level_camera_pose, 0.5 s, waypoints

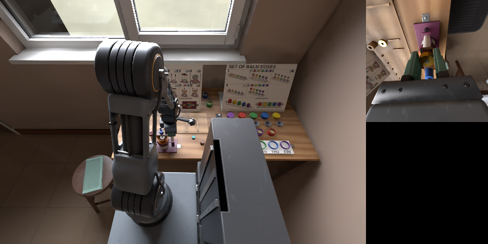R -57 653 412, 1 100 0, 8 0 -100, 27. Base. Head -89 54. Camera 1547, 0 81 58, 100 0 0
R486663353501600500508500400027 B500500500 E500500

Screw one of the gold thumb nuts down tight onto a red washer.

R486664353501600500478500402019
